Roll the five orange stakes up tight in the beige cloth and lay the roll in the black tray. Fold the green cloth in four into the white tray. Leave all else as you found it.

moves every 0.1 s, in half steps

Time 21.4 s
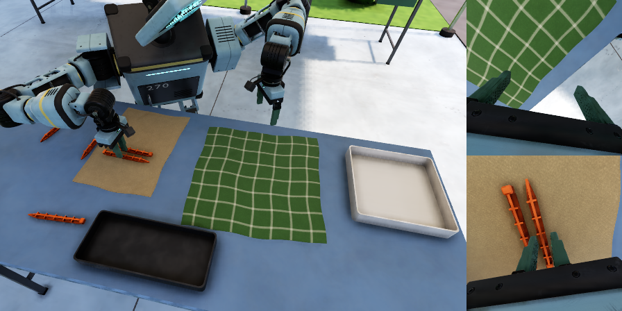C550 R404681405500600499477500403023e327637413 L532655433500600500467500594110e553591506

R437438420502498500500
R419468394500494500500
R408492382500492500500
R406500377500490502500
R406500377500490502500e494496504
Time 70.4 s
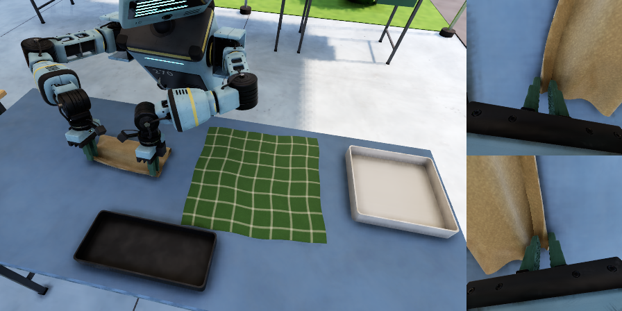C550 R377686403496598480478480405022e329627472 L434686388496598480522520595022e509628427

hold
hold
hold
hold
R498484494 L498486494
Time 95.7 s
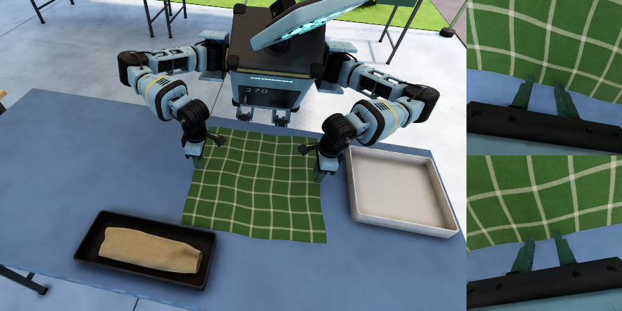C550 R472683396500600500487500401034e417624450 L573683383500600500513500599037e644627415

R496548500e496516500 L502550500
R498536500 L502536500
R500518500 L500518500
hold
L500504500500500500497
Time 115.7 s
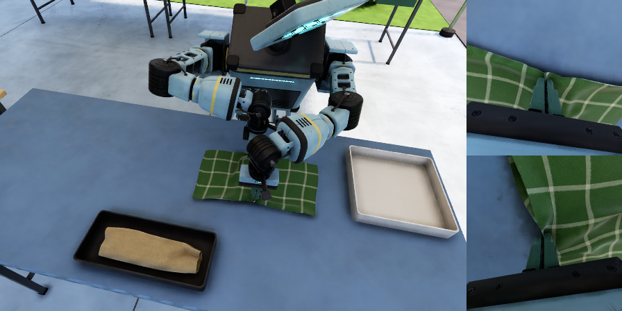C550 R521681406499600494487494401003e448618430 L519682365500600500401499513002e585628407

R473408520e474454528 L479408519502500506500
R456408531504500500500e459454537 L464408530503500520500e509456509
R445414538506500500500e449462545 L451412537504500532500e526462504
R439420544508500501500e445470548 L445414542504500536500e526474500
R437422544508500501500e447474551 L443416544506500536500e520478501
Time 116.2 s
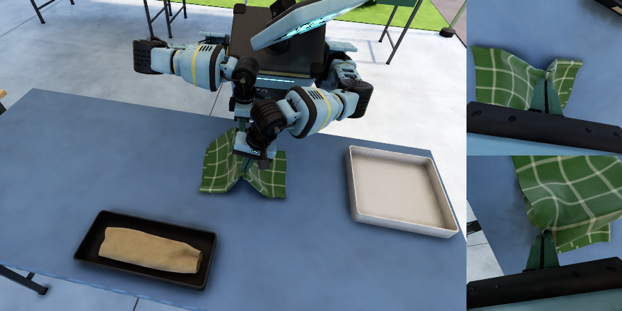C550 R508657416500600497487497401003e436608440 L507658375476597503404476513002e588618409

R443432538506500500500 L451428539504500530500
R456448531504500500500 L462444530503500522500
R475472516 L479468517503500514500
R492490505502500500500
L500500498
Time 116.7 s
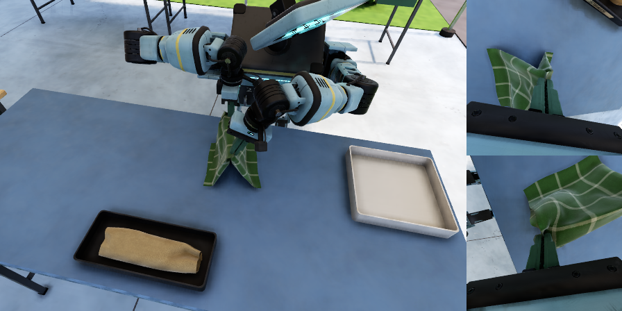C550 R500648421500600500487500401003e428605448 L501648380463593505408462512002e590615409

hold
hold
hold
hold
hold
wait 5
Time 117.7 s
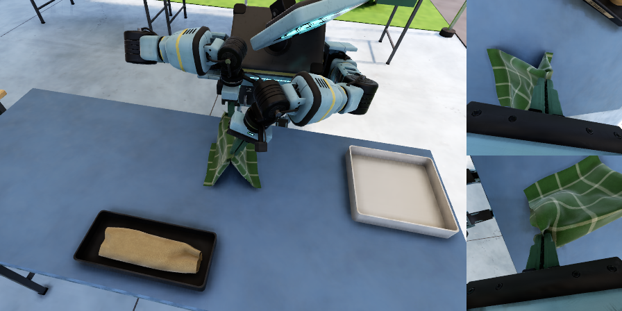C550 R500648421500600500487500401003e428605448 L501648380463593505408463512002e590615409

B500503500
B500506500
B501509499
B501512499
B501515499
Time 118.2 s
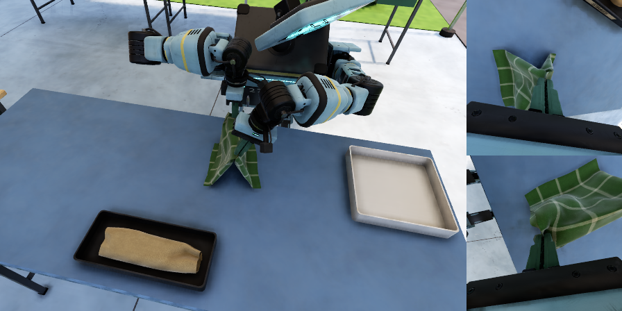C550 R504648420500600500487500401003e432605448 L505648379463593505408463512002e593615408

B501518500
B502521499
B502523499
B502525499
B502527499
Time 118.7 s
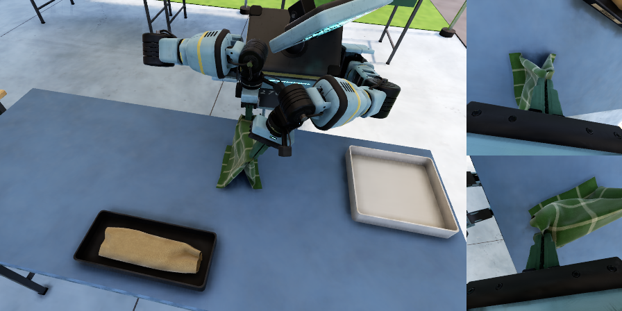C550 R516648418500600500487500401003e443605446 L516648377463593506408463512002e604615406

B502530499
B503532498
B503534498
B503535498
B502536499
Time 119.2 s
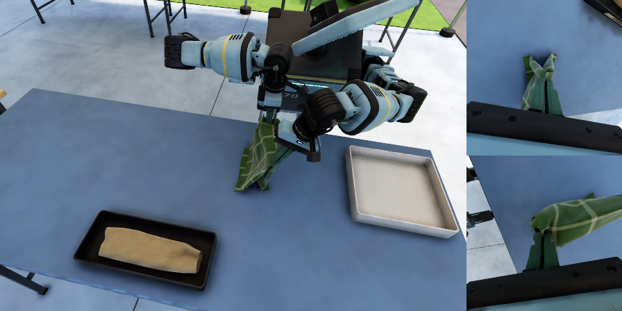C550 R533648414500600500486500401003e460605442 L533648373463593506408463513002e620615402

B503538499
B503539498
B503539498
B503539498
B503540498
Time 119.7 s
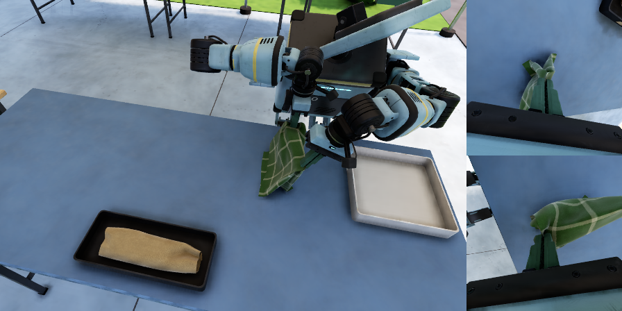C550 R551648410500600500486500401003e480605439 L551648369463593506408463513002e640615397

B503540498
B503539499
B503539499
B503538498
B503537498
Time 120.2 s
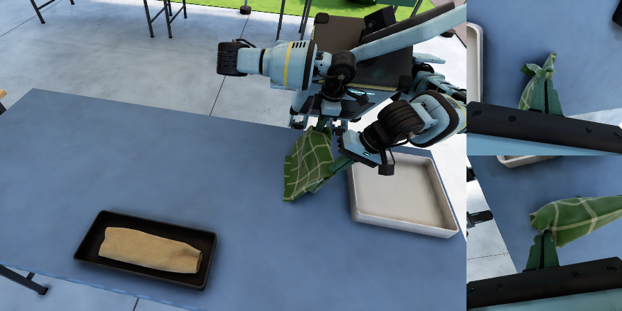C550 R573648405500600500485500401003e500605435 L573648364463593506408462514002e660615392

B503535498
B503534498
B502533499
B502531499
B502529499
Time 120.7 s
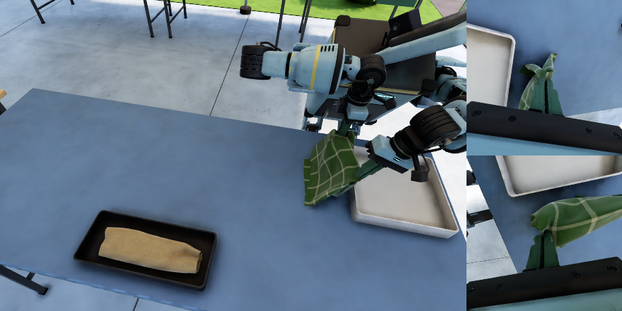C550 R588648402500600500484500401003e517605431 L588648361463593506408462514002e678615387

B502526499
B502524499
B502521499
B501519499
B501516499
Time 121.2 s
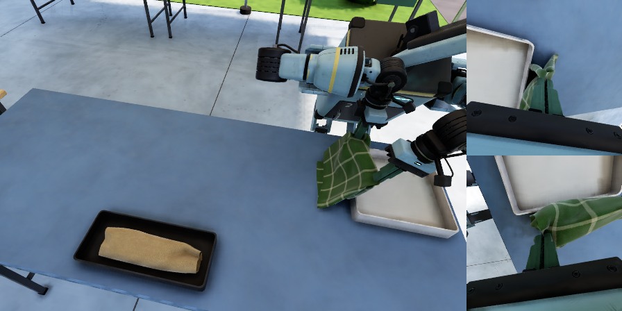C550 R600648399500600500484500401003e530605429 L600648358463593507409462515002e689615384

B501513499
B501510499
B501507500
B500504500
hold
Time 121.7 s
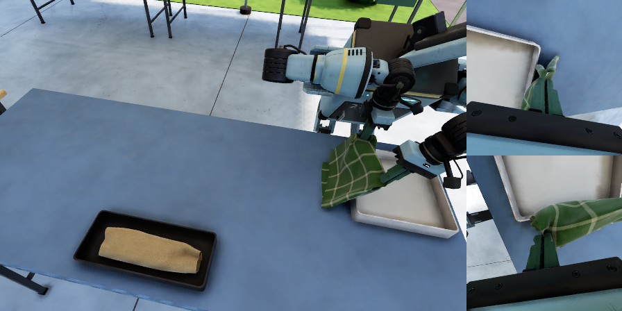C550 R605648398500600500484500401003e534605428 L604648357463593507409462515002e694615383

hold
hold
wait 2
L500500500
hold
hold
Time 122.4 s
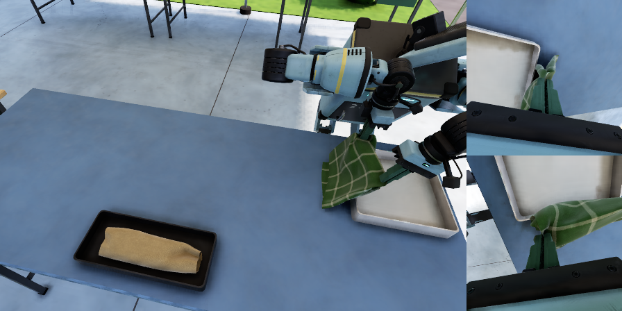C550 R605648398500600500484500401003e534605428 L604648357463593507409463515002e694615383

R530512494500502500500 L528512494
R563526490 L559526490500502500500
R585536486500504500500 L583534483500504500500
R589538484500504500500e571496451 L587538482500504500500e583522489
R587542484e577498453 L583542483500504500500e580522495
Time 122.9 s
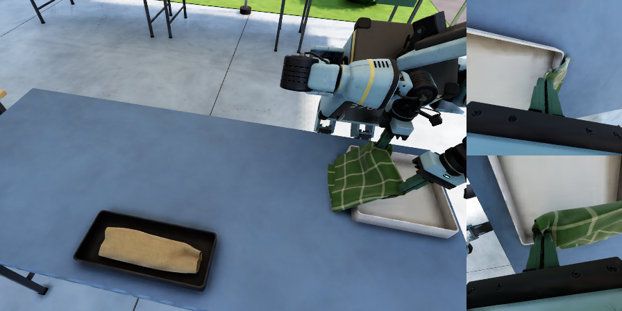C550 R623656395499600500481500402003e547604418 L622656354463593507409462517002e710620380

R585546484500502498500e575506457 L579546487
R581550485 L575552487
R575554485 L571554485
R571556485500502500500 L567556486
R567554486 L563554488
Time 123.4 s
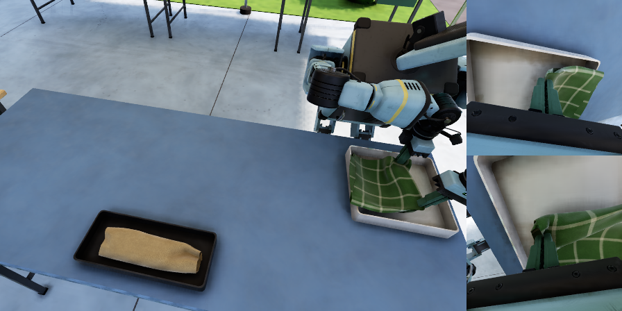C550 R644670391499600500480500402003e567609407 L641670350463593508409462518002e729628380

R561552488e560522478 L555550490
R553546489e551520483 L547546489
R543542491e543520487 L541542493
R537538492 L537538492
R535536492 L532534494
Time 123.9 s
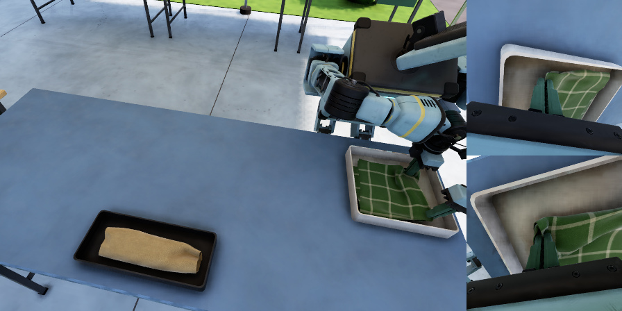C550 R656682388500600500480500402003e580615402 L653682348463593508409462518002e740635382

R530530494 L528530494
R518518497 L516520497
R506506498
L500500500
hold
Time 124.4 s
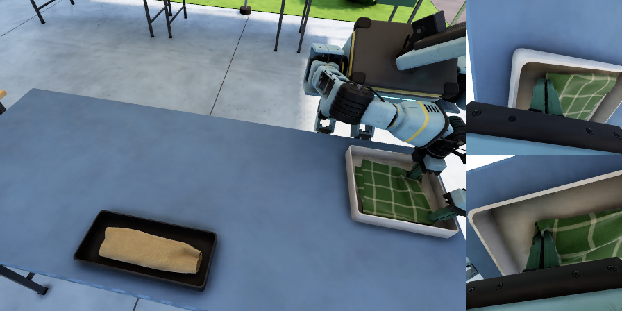C550 R660685388500600500480500402003e585618401 L656685347463593508409462518002e742638383

R500500500500500500519 L500500500498500500520
Le500492500
L500500500500500500500
hold
R502496500 L502498500
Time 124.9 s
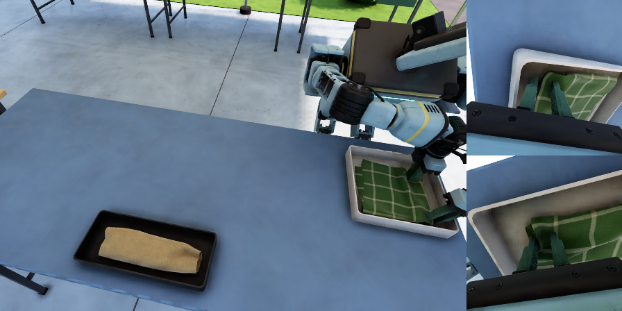C550 R660685388500600500480500402022e585618401 L656685347463593507409462518022e743637383

R506474498 L506486498
R508448499 L512470499
R492430503e489462513 L510454499
R467426510e465456518 L502444502
R433438514e433464520 L501440512498500494500
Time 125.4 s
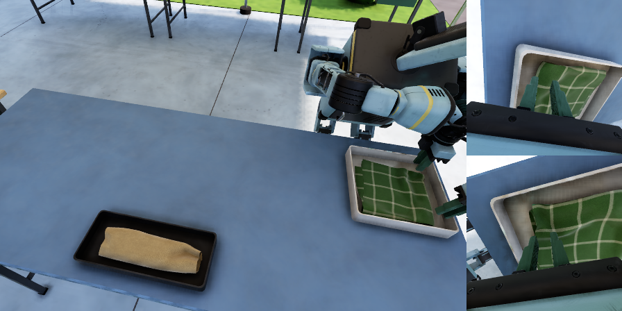C550 R658672388500600500480500402022e582611404 L658676347463593507409462518022e743633384

R411454518e412474522 L507442522499500488500
R402460522e404480528 L516446535497500482500
R402462522e404486534 L523450544496500476500
R400462523e405490540 L527450546496500474500
R400462523e407492546 L527450548496500474500
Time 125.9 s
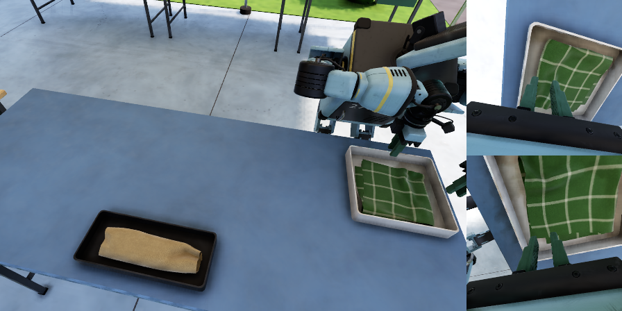C550 R629659394500600500480500402022e557605412 L663660357482598503403482519022e743621386

R400462521e410494550 L525452546496500474500
R404464520e418498553 L523458542496500476500
R421470517e433500548 L518466533497502482500
R441478512 L512476525499502488500
R469488508 L507488513500500494500
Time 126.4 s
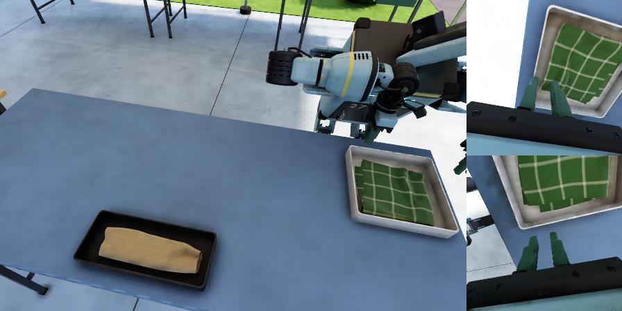C550 R609651399500600500480500402022e537605425 L668651367499600500402499520022e742612389

R490498501
hold
hold
hold
hold
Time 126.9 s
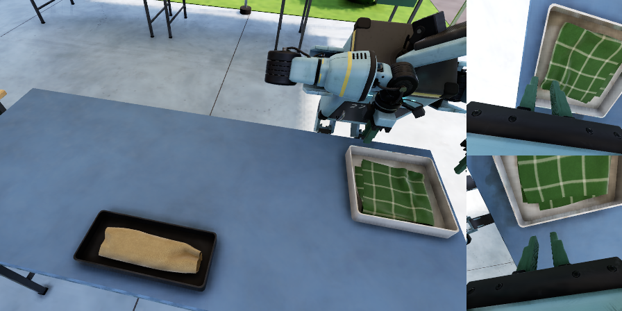C550 R608651399500600500480500402022e536605425 L668651367500600500402500520022e742611389

hold
hold
hold
hold
hold
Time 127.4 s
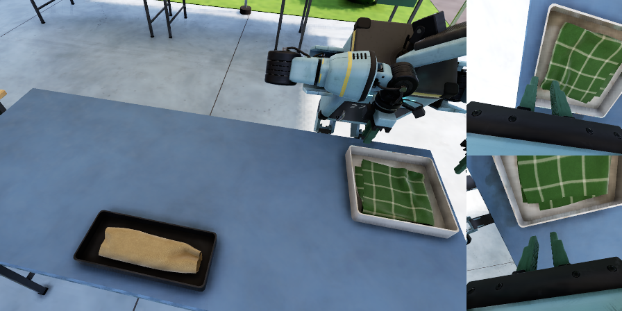C550 R608651399500600500480500402022e536605425 L668651367500600500402500520022e742611389

done
